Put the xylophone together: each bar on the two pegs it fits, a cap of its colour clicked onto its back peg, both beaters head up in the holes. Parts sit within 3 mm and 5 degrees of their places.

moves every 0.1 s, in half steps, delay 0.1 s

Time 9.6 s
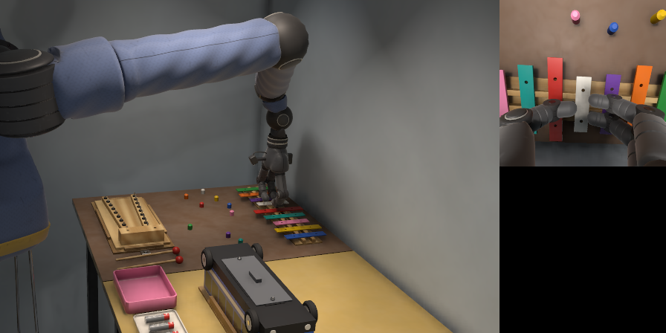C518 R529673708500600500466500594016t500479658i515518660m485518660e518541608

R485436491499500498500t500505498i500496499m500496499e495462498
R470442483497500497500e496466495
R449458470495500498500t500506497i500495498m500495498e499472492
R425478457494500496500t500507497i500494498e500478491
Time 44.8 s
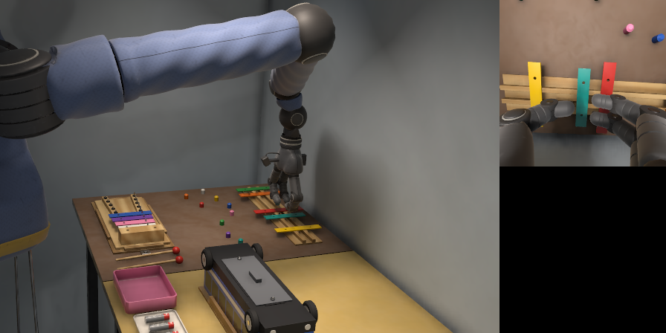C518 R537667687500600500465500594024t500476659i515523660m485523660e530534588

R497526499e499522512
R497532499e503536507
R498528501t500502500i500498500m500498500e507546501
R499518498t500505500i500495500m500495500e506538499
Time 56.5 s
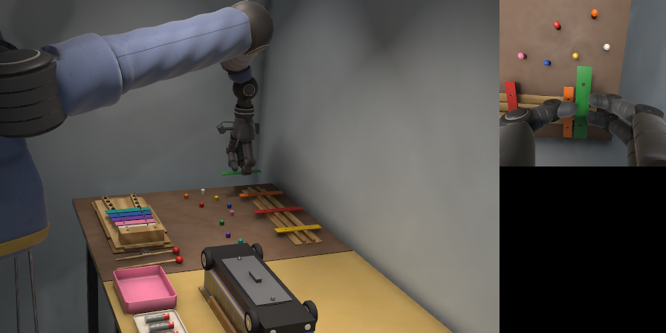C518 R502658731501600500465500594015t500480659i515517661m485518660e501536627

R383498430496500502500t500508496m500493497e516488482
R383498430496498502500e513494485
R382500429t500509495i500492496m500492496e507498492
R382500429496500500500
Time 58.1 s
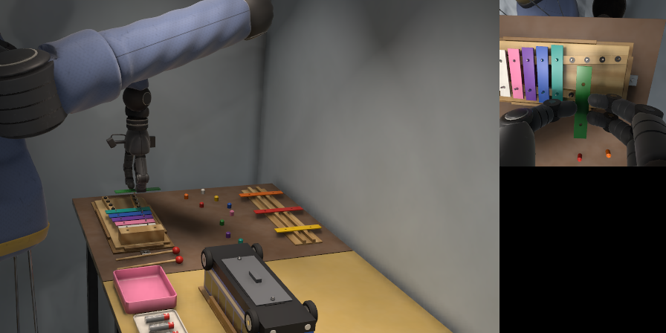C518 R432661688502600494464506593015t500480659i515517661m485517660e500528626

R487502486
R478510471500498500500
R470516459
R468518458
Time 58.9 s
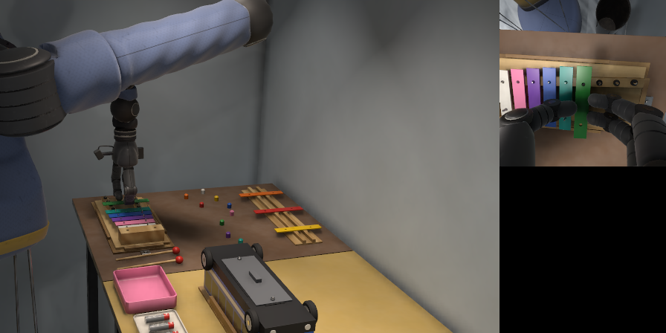C518 R425668679502600494464506593015t500479659i515517661m485517660e500532627

R497512499
hold
hold
R497498499
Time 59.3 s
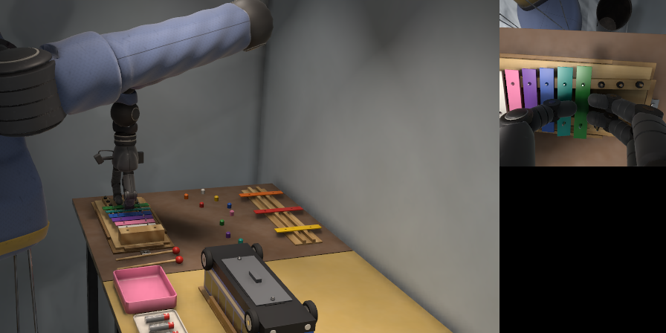C518 R425670679502600494463506593015t500479659i515517660m485517660e500535628

hold
hold
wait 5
Rt500509496m500493497
Rt500504498i500496498m500497498
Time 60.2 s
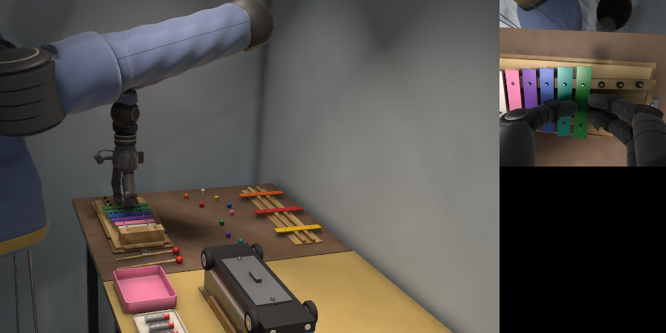C518 R425670679502600494463506593015t500479659i515517660m485517660e500535628

Rt500499500i500501500m500501500
Rt500498500i500502500m500502500
Rt500497500i500503500m500503500
Rt500497500i500503500m500503500
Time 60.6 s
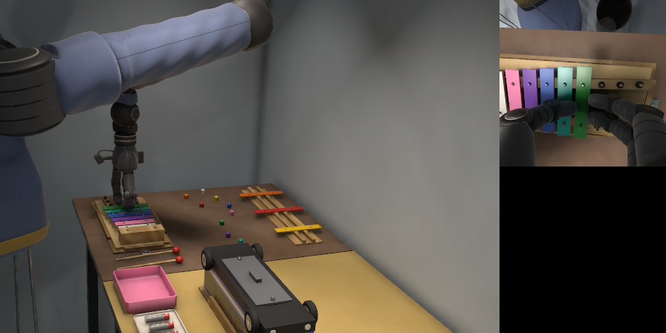C518 R425670679502600494463506593017t500479659i515518660m485518660e500535628

Rt500497500
hold
Rt500498501
R500486500
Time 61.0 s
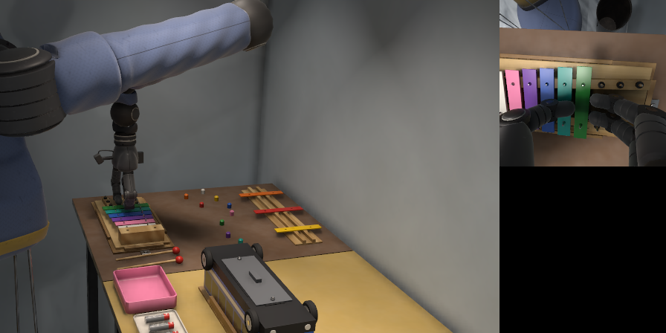C518 R425670679502600494463506593022t500476658i515520660m485521660e500535628

R502466499t500498501i500501500m500501500
R530456497t500499500i500502500m500502500
R571460492t500500499
R606474487503500501500e563476425
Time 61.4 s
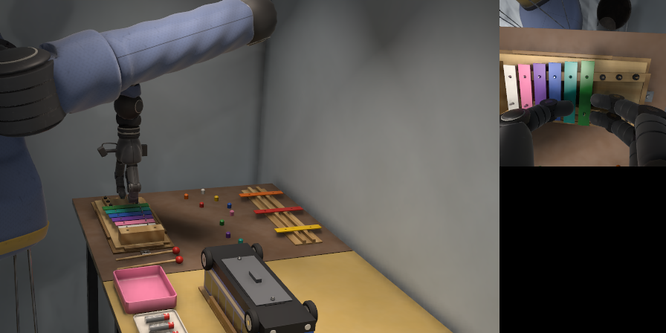C518 R429664678502600495463506593024t500475659i515522661m485522660e502531625

R625486485t500501500e567484416
R631494484t500501500e567492415
R630498487500502500500e561498417
R630496487502502499500e555498418
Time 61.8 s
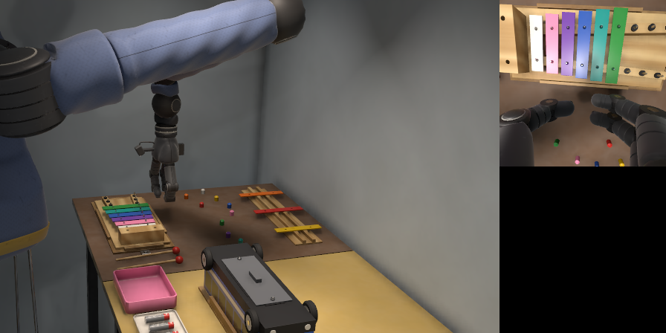C518 R456661675501600496463504593024t500476659i515522661m485522660e516527608

R630496487e549498420
R629496485502500499500e546502422
R629496485502502499500e539502427
R631498484502502499500e535502431
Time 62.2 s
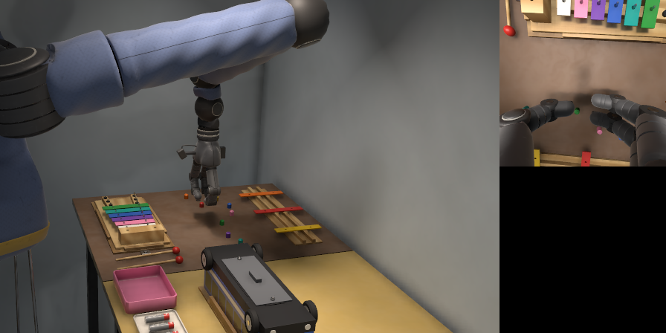C518 R484661672501600497464503593024t500476659i515522661m485522660e526527591

R629496485e529502438
R629496485502500499500e526504442
R630494487e522506448
R629496485502502499500e519506454
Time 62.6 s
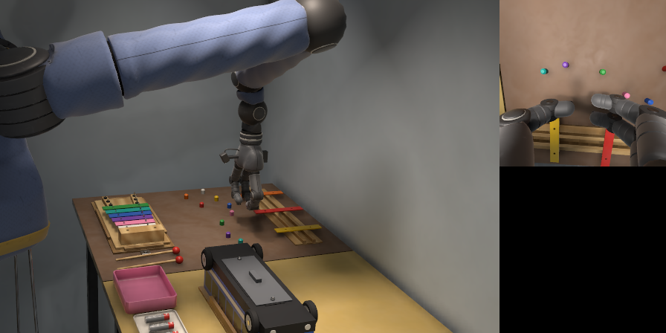C518 R513661668500600498465502594024t500476659i515522661m485522660e533527577

R628496486504502498500e516510462
R612502486e517526466
R594512488e519548474
R561524494
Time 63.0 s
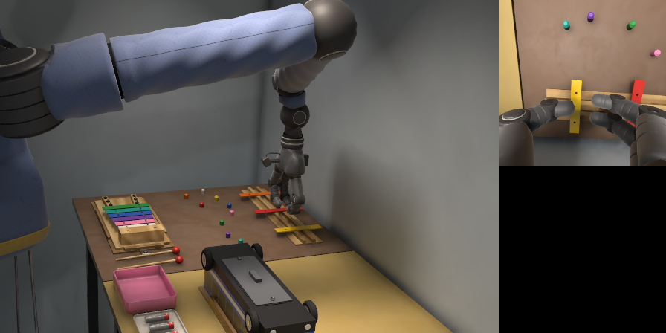C518 R539662665499600500465500594024t500476659i515522661m485522660e537529568

R530528497
R505520502501500497500
hold
hold
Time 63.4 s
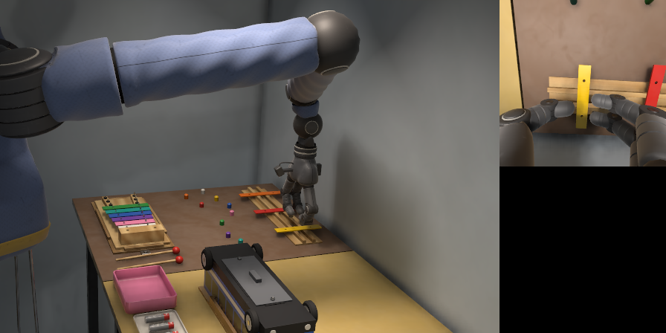C518 R545667665500600500465500594024t500476659i515522661m485522660e538535566

hold
hold
R497498499
R497502499
R497514499
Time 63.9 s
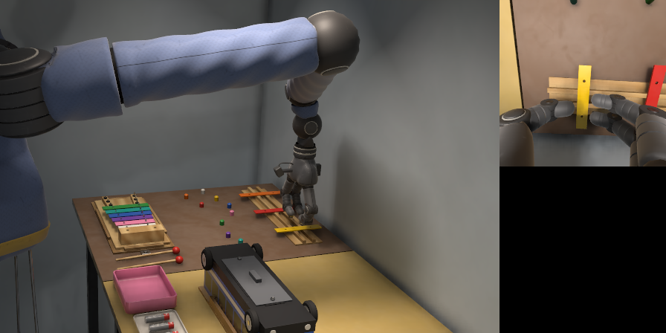C518 R545667665500600500465500594024t500476659i515522661m485522660e539535566

R498528501
R498532501
R498528501t500505500i500494500m500495500
hold
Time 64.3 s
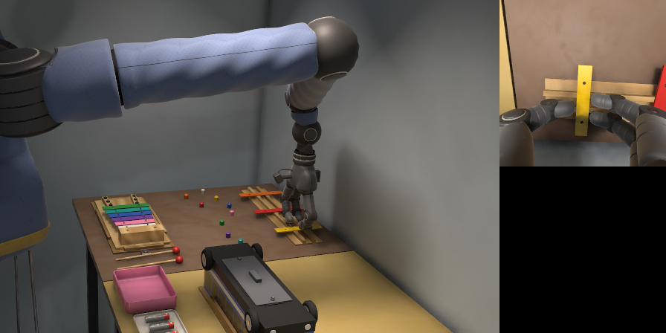C518 R545672665500600500465500594024t500476659i515522661m485522660e539539567

R497502499m500495500
Rt500503500i500495500m500495500
Rt500499500i500499500m500499500
Rt500502498i500497499m500498499
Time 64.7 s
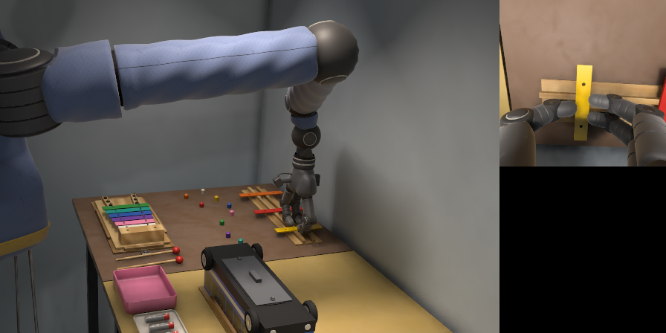C518 R545674665500600500465500594015t500480659i515518661m485518661e539540568

R497496499
R497478499t500504498i500497499m500497499e498490501
R497458499e497480499
R494440501i500496498e498474495
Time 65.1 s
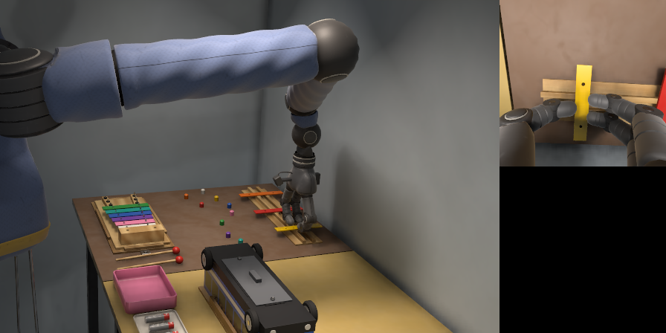C518 R545672665500600500465500594015t500479659i515517660m485517660e539539567

R486436502t500505497m500496498e496470495
R468442508e494474505
R449456512t500506497i500495498m500495498e491480515
R423474520498500501500e490492526
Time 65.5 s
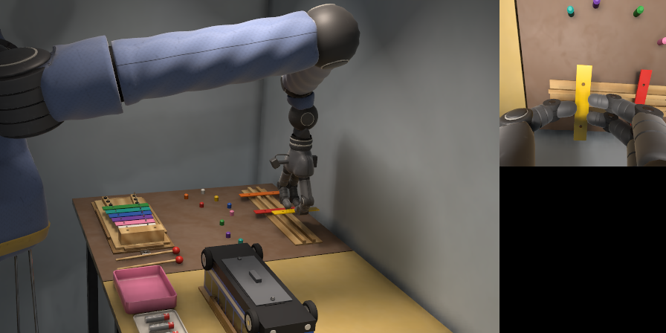C518 R541660666500600500466500594015t500479659i515517660m485517660e538532566

R405488523t500507496i500494497e487498539
R389496526497500499500t500508496i500493497m500494497e483502549
R377496530e480504557
R374498531497498499500e477504561
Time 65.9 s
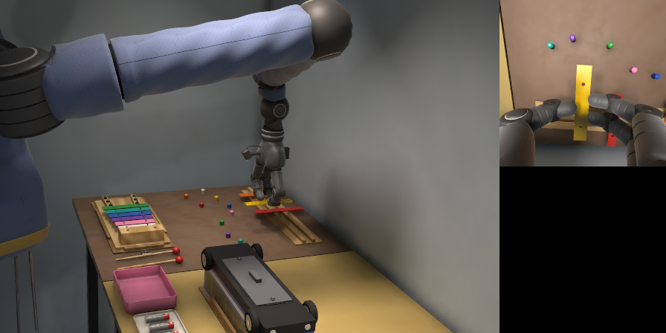C518 R520658671501600499465501594015t500479659i515517661m485517660e535529572

R374498531t500509495i500492496m500493496e473506567
R374500531498500501500e469508571
R374498531498500501500e465506573
R375496530e462508575
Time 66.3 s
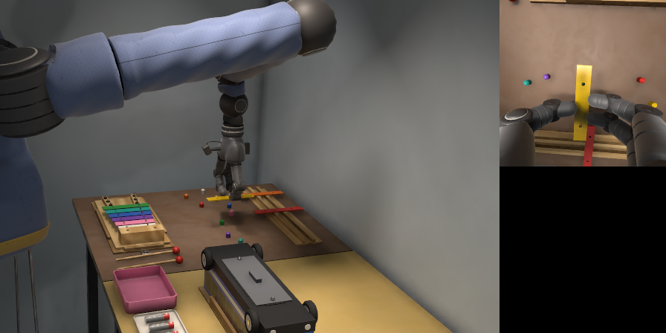C518 R494659678502600498465503594015t500479659i515517661m485517660e530530586

R375496530498500501500e458510576
R374498531498500501500e454510578
R374500531498498501500e447510581
R375498530498498501500e442512581
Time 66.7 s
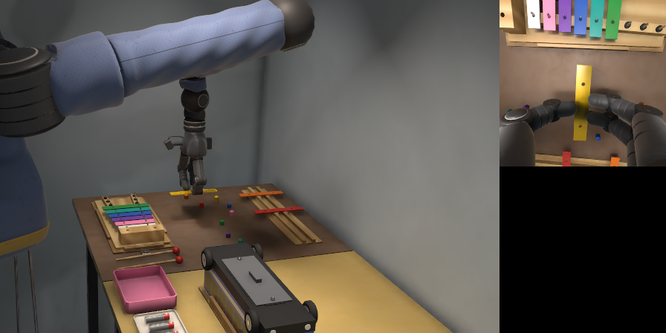C518 R468659685502600496465504594015t500479659i515517661m485517660e520530603

R375498530e437504579
R382496530498500501500e424476579
R390496528e425476572
R409498522499500498500
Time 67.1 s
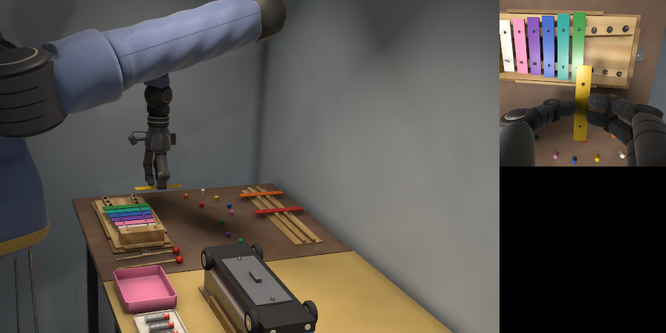C518 R443659692502600495464506593015t500479659i515517661m485517660e506528620

R430502516
R456508509
R474510505
R487506501
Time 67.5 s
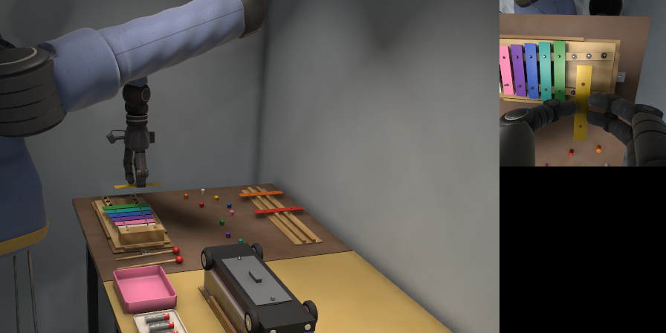C518 R430660695503600495464506593015t500479659i515517661m485517660e496528630

hold
hold
hold
R487504486
R476510471500498500500
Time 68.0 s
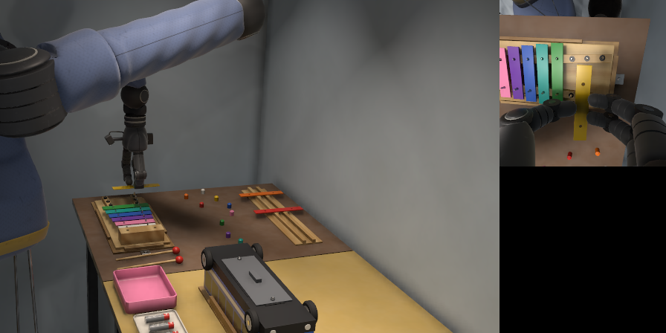C518 R429661695502600495464506593015t500479659i515517661m485517660e495529630

R468516459e503508501
R468518458
R475522470
R485524482498500501500
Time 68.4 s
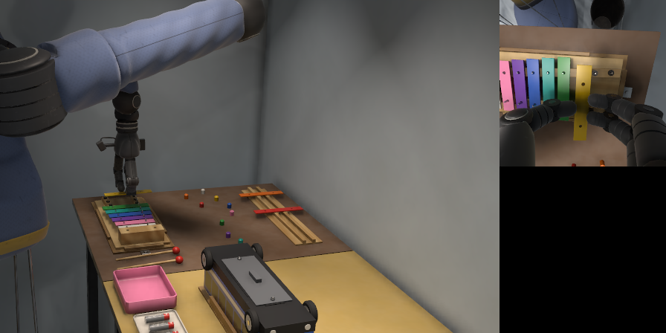C518 R424664688502600495463505593015t500479659i515517661m485517660e496531631

R495524494
R497522497
R497512499
hold
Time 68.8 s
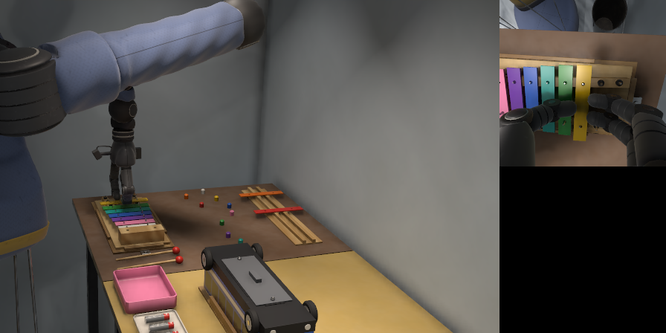C518 R422670685502600494464506593015t500479659i515517661m485517660e496535632

hold
R498500501
Rt500505498i500495498m500496499
Rt500501500i500499500m500499500
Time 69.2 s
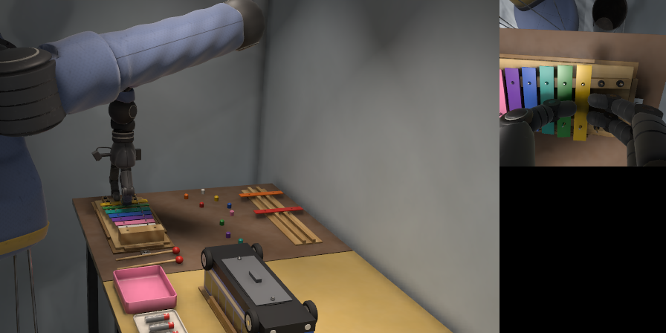C518 R422670685502600494464506593015t500479659i515517661m485517660e496536632

Rt500499500i500501500m500501500
Rt500497500i500503500m500503500
Ri500504500m500504500
R497500499t500497500
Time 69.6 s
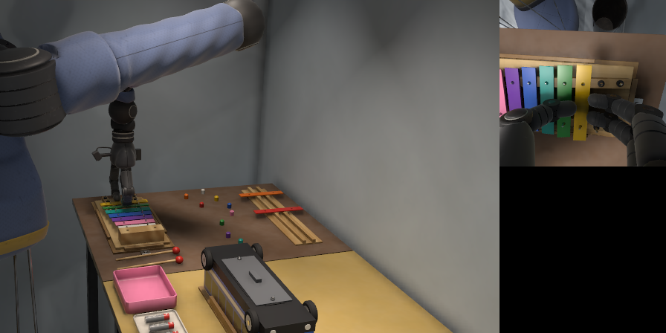C518 R422670686502600494464506593016t500479659i515517661m485517660e496536632

hold
Rt500497501
R500490500t500497501
R500470500
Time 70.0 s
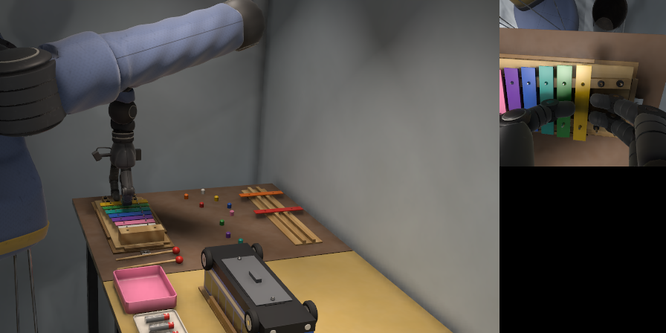C518 R422670686502600494463506593021t500477658i515521661m485521660e496536632

R519456509i500502500m500502500
R559456528502500499500t500501500e523464470
R595468545e534474463
R614484552503502501500e534492465
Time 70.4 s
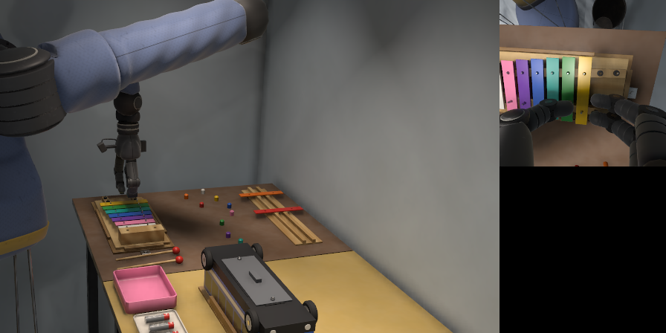C518 R428663688502600495463506593025t500474659i515522661m485522660e498530628

R622494554e533500467
R620498555503500501500e527502472
R620496555e521504479
R620496555e516508486
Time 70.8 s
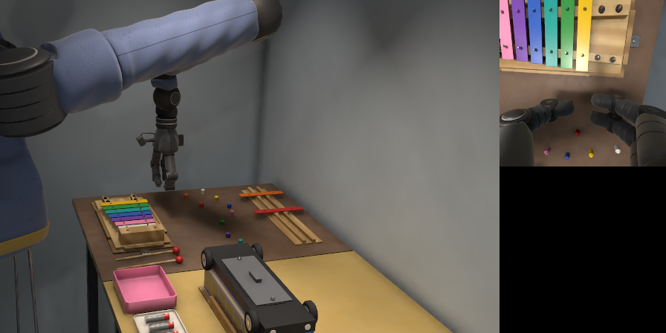C518 R453661699501600496464504593024t500476659i515523661m485523660e505528621

R622496556504502498500e511508491
R620498555504502500500e505510498
R620496555
R620496555504502498500
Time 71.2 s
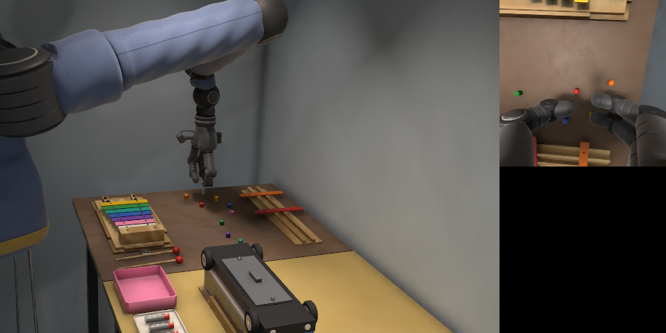C518 R476661710500600497464503593024t500476659i515523661m485523660e507529619

R620496555505502498500e490522518
R618496556e481524526
R609498551504500498500e476530533
R590510543504500498500e475538536
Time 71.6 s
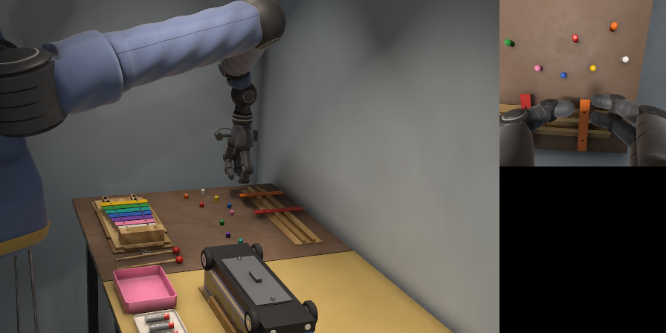C518 R506661723500600499465501594024t500476659i515523661m485523660e506533622

R562520531
R532528516
R507524506e496540511
R497512499
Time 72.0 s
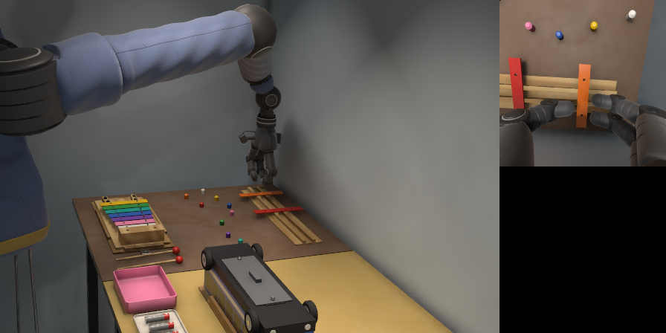C518 R521665729499600499465500594024t500476659i515523661m485523660e502539627

hold
hold
hold
hold
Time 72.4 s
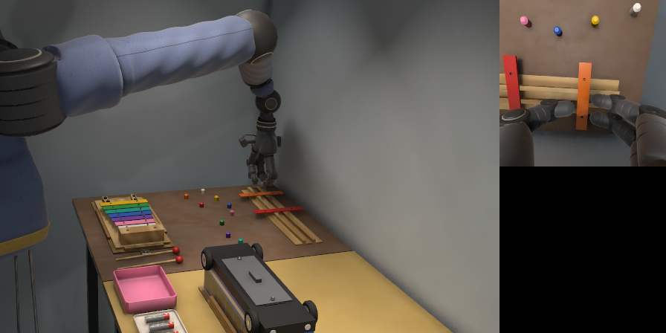C518 R521667729500600500465500594024t500476659i515523661m485523660e502542627

R496516500
R497532499
R497538499
R498528501t500505500i500495500m500495500
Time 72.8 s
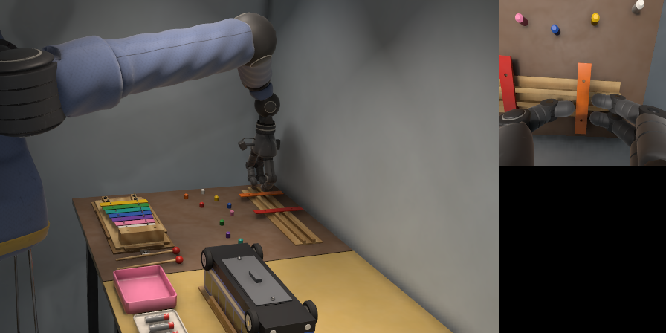C518 R521671729500600500465500594024t500476659i515523661m485523660e502544628

R497514499t500506500i500494500
Rm500495500
Rt500499500i500495500m500495500
Rt500499499i500499499m500499499
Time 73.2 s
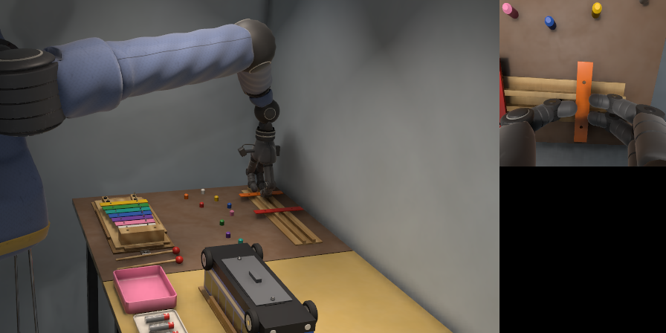C518 R521674730500600500465500594016t500480659i515518661m485519660e502547628

Rt500502497i500497498m500498498
R497498497t500503498i500499499m500499499
R497480497t500504499i500498500
R497458497t500504499m500498500
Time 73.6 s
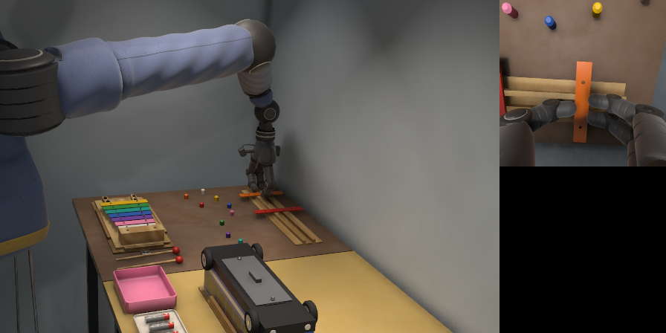C518 R521674730500600500465500594016t500479658i515517660m485517659e502547628

R492440497t500504498i500496499m500497499
R485434496t500505498i500495498m500496499
R467442491m500495498e497464497
R447456485t500506497i500494497
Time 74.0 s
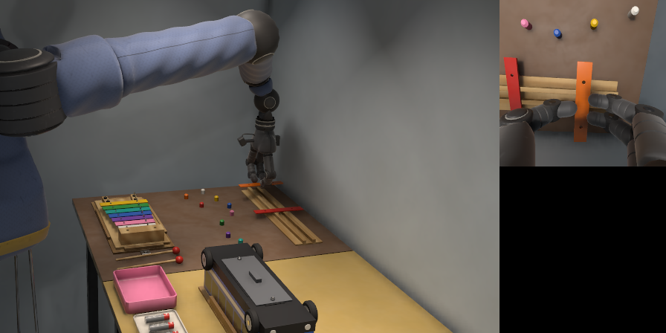C518 R520664729500600500465500594015t500480659i515518661m485518660e504540626

R421474477498500501500t500507496m500495497
R401488470496500500500
R383496465t500508496i500493497m500494497e499490498
R372498464e496490502
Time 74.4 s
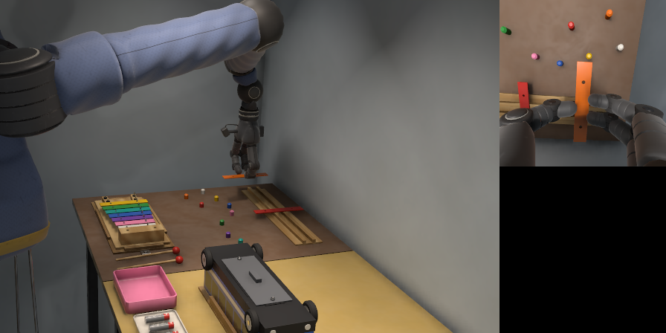C518 R505658725501600499465501594015t500479659i515517661m485517660e505534622

R371498462497500499500t500509495i500492496m500493497e494494505
R371498462496498500500e488500512
R373498461e482502519
R371498462e482504519
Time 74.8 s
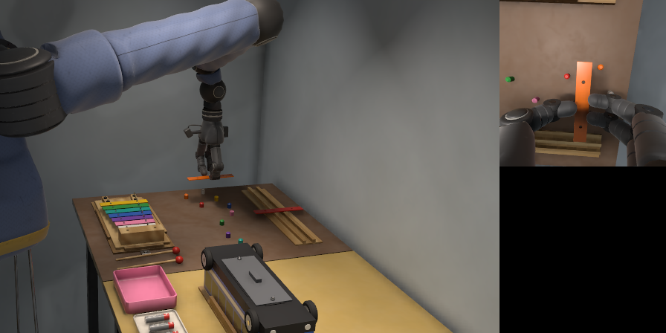C518 R478659717502600498465502594015t500479659i515517661m485517660e505531622

R371498462496500502500e478504523
R372498464496500500500e468506532
R376500464e467506533
R383500465
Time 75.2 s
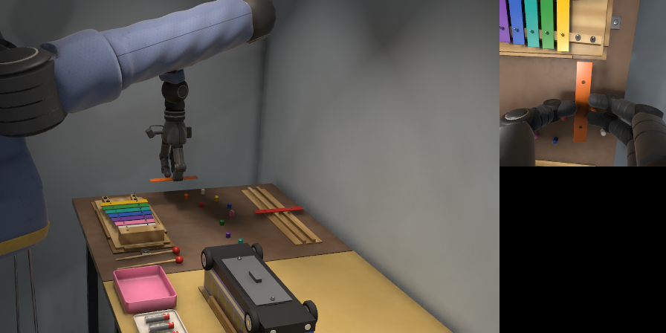C518 R452659709502600496465504593015t500479659i515517661m485517660e500530627

R403500470496498502500
R421500477
R448506486498500501500
R470510492
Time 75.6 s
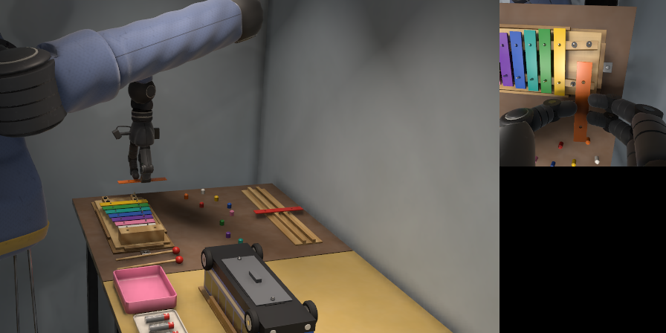C518 R431659703502600495464505593015t500479659i515517661m485517660e494531632

R488508497
hold
hold
hold
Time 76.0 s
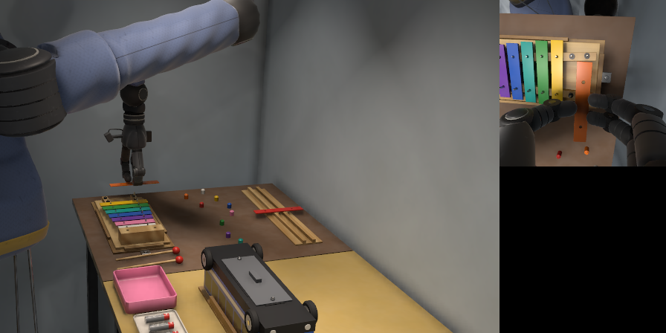C518 R427661702502600495464506593015t500479659i515517661m485517660e492533634

hold
hold
R498496501
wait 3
R487504486e495502504
R475510470
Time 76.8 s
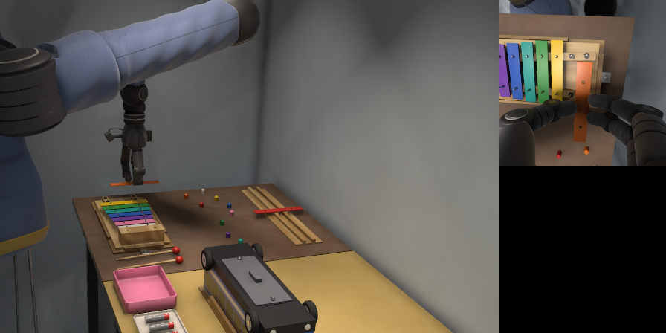C518 R427661702502600495464506593015t500479659i515517661m485517660e493533634

R468516458
R466520454
R473522466
R483524481
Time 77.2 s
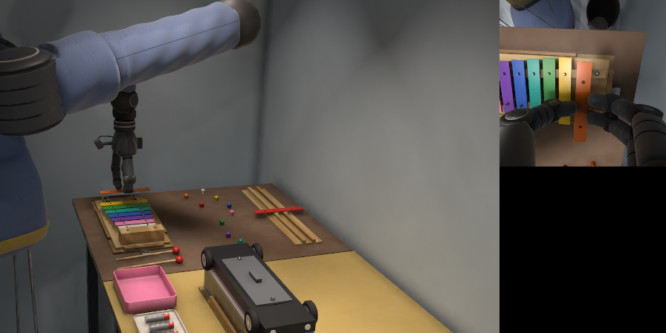C518 R421665694502600495464505593015t500479659i515517661m485517660e493535634

R493524494
R497522499e493516508
R498512501
R497502499
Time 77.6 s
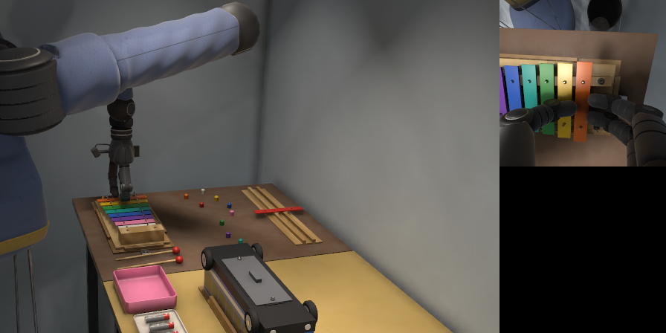C518 R420670692502600494464506593015t500479659i515517661m485517660e493539635

hold
hold
Rt500505497i500496498m500496498
Rt500500501i500499500m500499500
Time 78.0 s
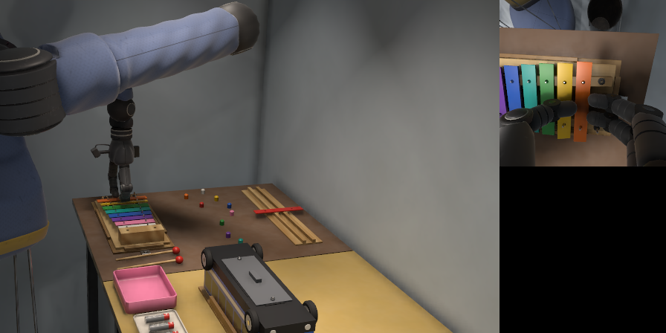C518 R420670692502600495464506593015t500479659i515517661m485517660e493539635

Rt500498500i500502500m500502500
Rt500497500i500503500m500503500
Rt500496500i500504500m500504500
hold
